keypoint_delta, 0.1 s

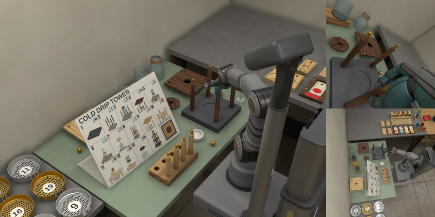R 225 1065 1382, 0 100 -1, 1 1 100, 15, tips 12 25 105, 18 54 106, 3 52 105. Base. Camera 1237, 0 63 77, 100 1 0

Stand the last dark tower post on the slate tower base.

R500501500484500510516500492t500501499i499496499m504501501 B500500500
